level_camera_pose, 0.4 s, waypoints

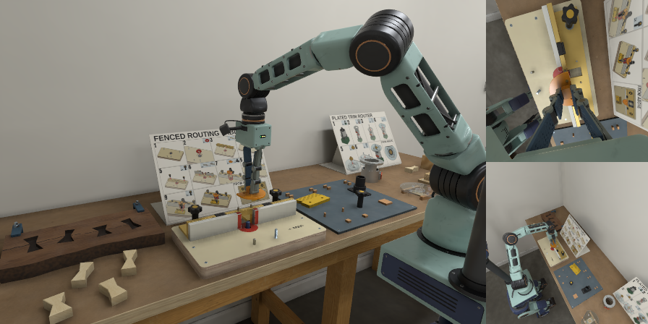R 31 326 890, 0 100 0, -53 0 85, 19. Base. Camera 474, 1 28 96, 100 -2 0
R508581472500600500447500585019 B500500500

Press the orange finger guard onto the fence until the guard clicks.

R504588470500600500450500586000
